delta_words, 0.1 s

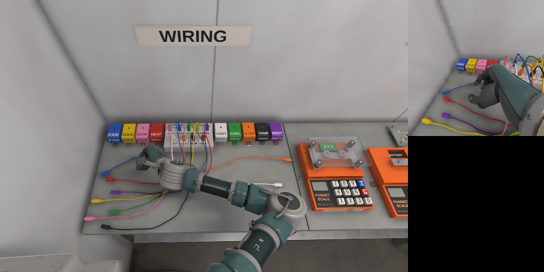R -225 778 389, -69 72 1, 1 0 100, 13, tips 15 27 124, 15 67 126, 7 43 74, -10 40 66, -22 39 60. Base. Camera 910, 1 84 54, 100 -1 0

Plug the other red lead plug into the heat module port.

R left 47 down 24 near 17 cw 1 open 1t500500500i500500500m500500500r500500500l500500500 B500500500
